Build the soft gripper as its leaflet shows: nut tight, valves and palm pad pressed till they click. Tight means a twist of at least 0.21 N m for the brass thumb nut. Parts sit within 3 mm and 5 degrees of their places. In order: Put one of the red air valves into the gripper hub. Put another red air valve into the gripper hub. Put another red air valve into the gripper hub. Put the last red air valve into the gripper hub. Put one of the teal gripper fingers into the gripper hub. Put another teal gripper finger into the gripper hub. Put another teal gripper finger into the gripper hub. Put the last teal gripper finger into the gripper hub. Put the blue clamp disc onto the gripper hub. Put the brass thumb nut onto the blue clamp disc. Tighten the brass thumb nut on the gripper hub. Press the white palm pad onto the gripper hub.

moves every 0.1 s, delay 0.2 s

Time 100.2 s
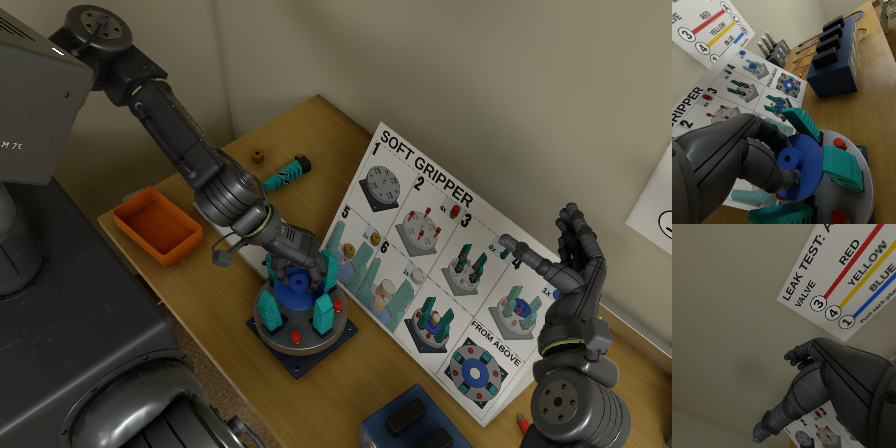C552 R555636357450483585584514552080t513490603i518589604m503590605r489590602l476588586e519671250 L485711389500600498401500513024t513479604i520442605m504444605r491464547l482465543e411640443

L499507499
L499506500
L499507500
L498506500
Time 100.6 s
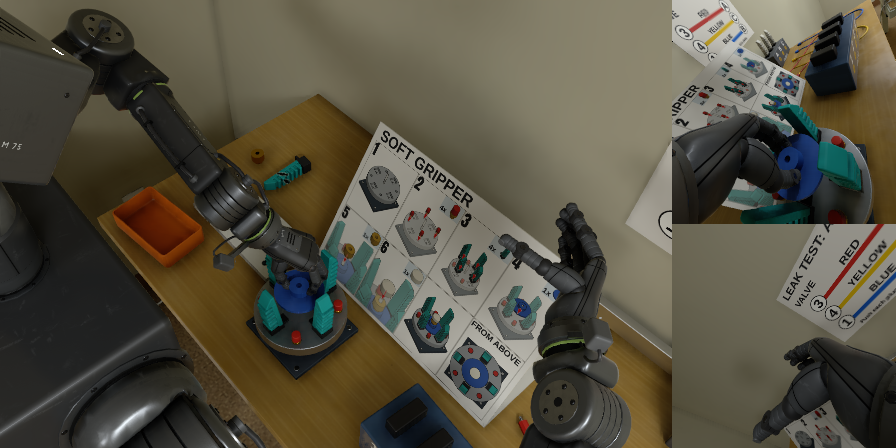C552 R555636357450483585584515552080t513490603i518589604m503590605r489590602l476588586e519671250 L485713389500600498401500513024t513479604i520442605m504444605r491464547l482465543e411642442

L498507500
L499507500t500483495i499510497m501507498
L499507500
L499506500
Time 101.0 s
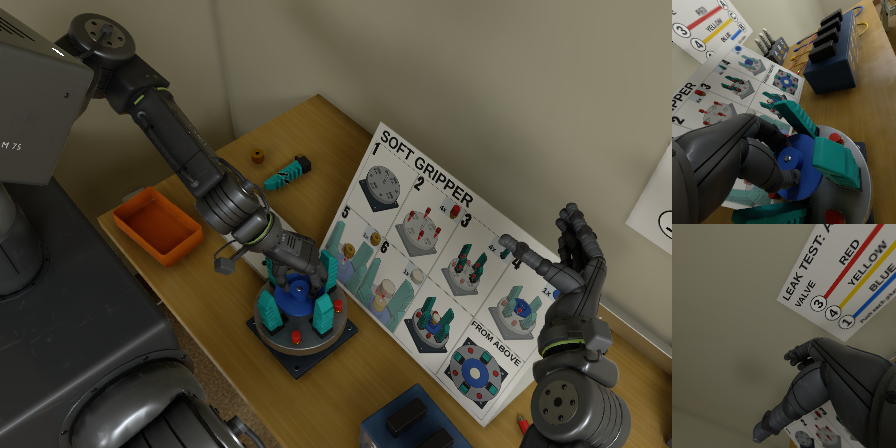C552 R555636357450483585584514552080t513490603i518589604m503590605r489590602l476588586e519671250 L485715389500600498401500513024t513479604i520442605m504444605r491464547l482465543e411644442

L499506500
L499507499
L499507499
L499507500
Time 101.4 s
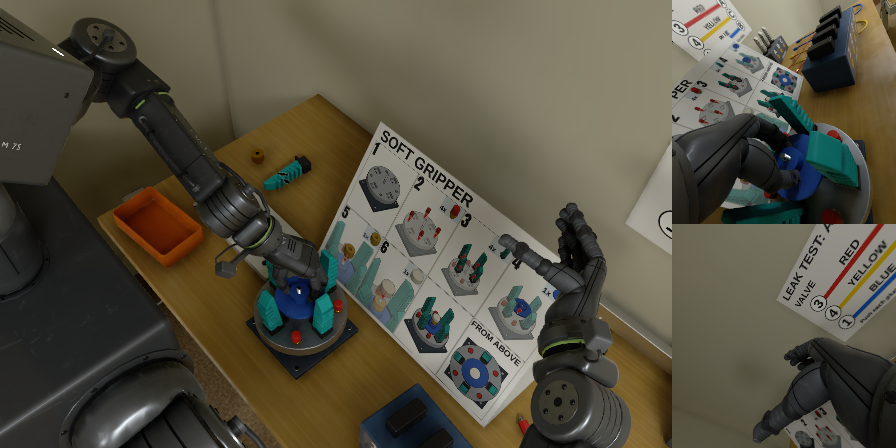C552 R555635357450483585584514552080t513490603i518589604m503590605r489590602l476588586e519671250 L485718389500600498401500513024t512479604i520443605m506443605r491464547l482465543e411645442

L499506500
L499506500
L499507500
L499507500
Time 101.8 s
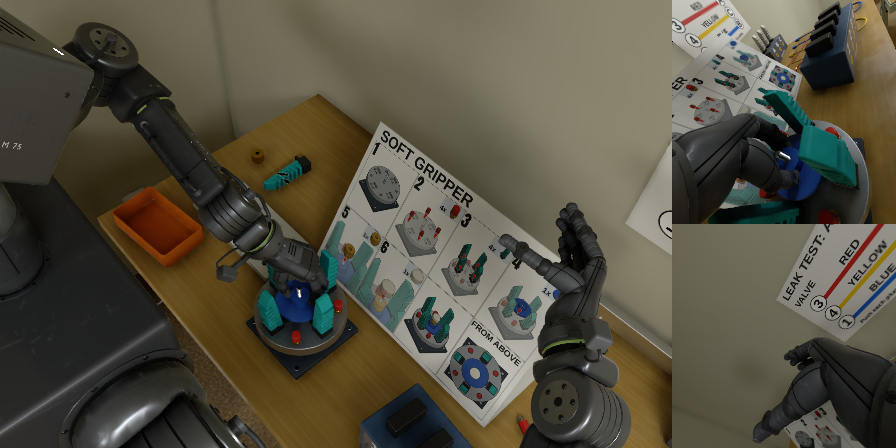C552 R555636357450483585584515552080t513490603i518589604m503590605r489590602l476588586e519671250 L485720389500600498401500513024t512479604i520443605m506443605r491464547l482465543e412647441

L499507500
L499505500t503483495m499508497
hold
hold
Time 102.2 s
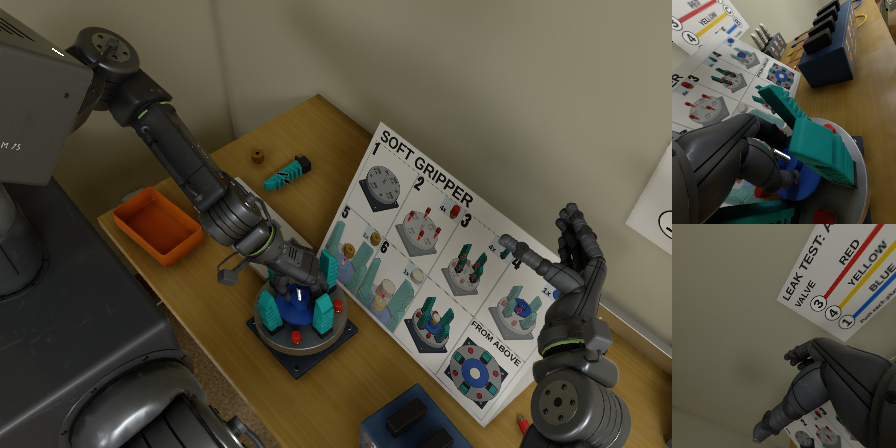C552 R555636357450483585584514552080t513490603i518589604m503590605r489590602l476588586e519671250 L485723389500600498401500513024t512479604i520443605m506443605r491464547l482465543e412648441

hold
Lt501487496i499507498m500505498
L498499500t500496499i500502499m500502499
Lt500501500i500499500m500499500
L498498500t500501500i500499500m500499500
L499493500t500501500i500498500m500498500e502494501
L499487499t500502500i500498500m500498500e502489503
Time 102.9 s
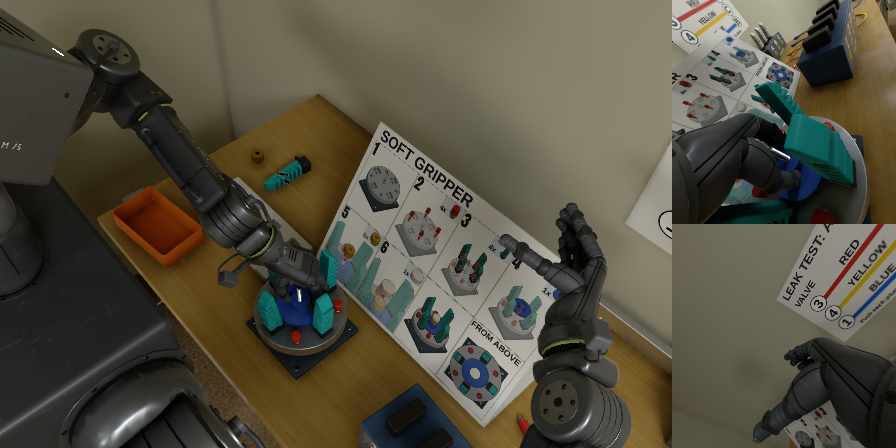C552 R555636357450483585584515552080t513490603i518589604m503590605r489590602l476588586e519671250 L485723389500600498401500513026t513481604i521442605m505443605r491464547l482465543e412649441

L499479499t500505500i500495500m500494500r500501501l500500501e501485504
L499472499t500506500i500494500m500493500r500501504l501502502e499482505
L499466500r500501503l500502504e498479505
L499462500r500502503l500501503e498476505
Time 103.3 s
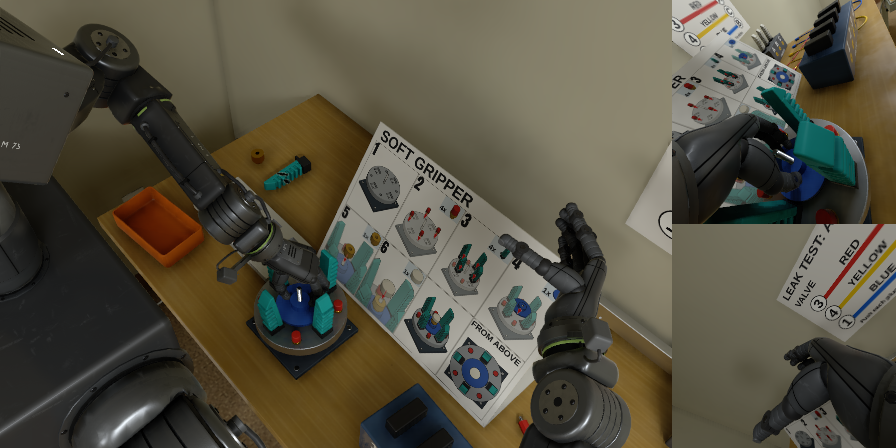C552 R555636357450483585584514552080t513490603i518589604m503590605r489590602l476588586e519671250 L485720389500600498401500513031t513483604i521439605m505440605r491464548l482465543e412646441

L498460500r500501504l500500502e497474505
L498460500i499500500l500500501e498473504
L497463503500498500500r500499503l500500501e495474504
L496467510500497500500r500500502l500500501
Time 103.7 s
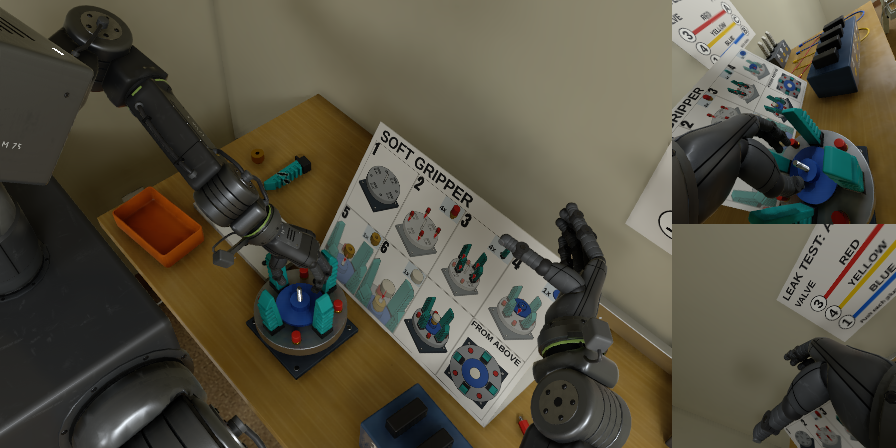C552 R555635357450483585584514552080t513490603i518589604m503590605r489590602l476588586e519671250 L485709389500600498401501513041t513488604i521434605m505434605r492467552l482467547e411640443

L492477527500492500500l501500501
L487488545500488500500l501500501
L483498560500485500500l500500501
L481506569501483500500l500500502
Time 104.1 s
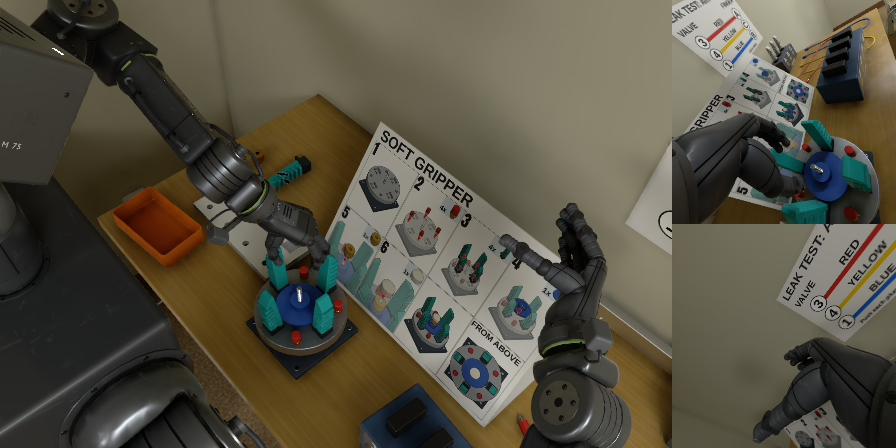C552 R555636357450483585584514553080t513490603i518589604m503590605r489590602l476588586e519671250 L484699392500600498400501509041t513488604i520434605m505434605r492466555l482467548e407632444

L480510572501482500500e455496498
L480513572501481500500
L480515572501481500500
L480517572501481500500
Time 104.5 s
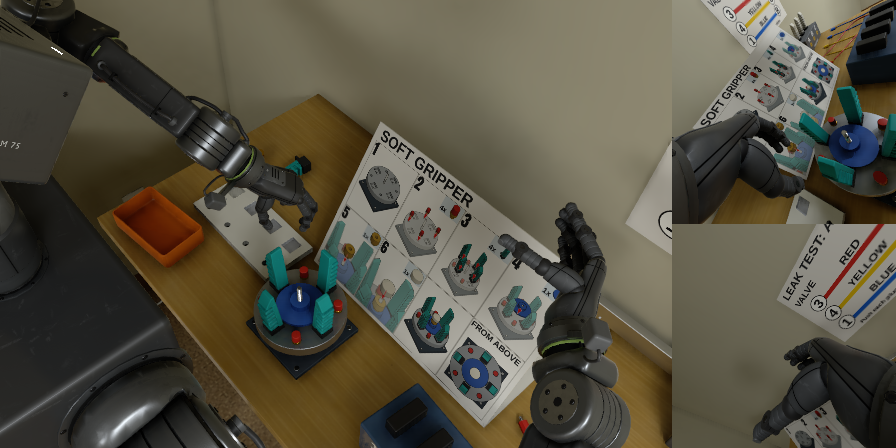C552 R555635357450483585584514552080t513490603i518589604m503590605r489590602l476588586e519671250 L479699412501600498400501492041t513488604i520434605m505434605r492467555l482467550e392631444

L480518572501481501500
L480519572501481501500
L480520571501481501500
L480521571501481500500e496502499
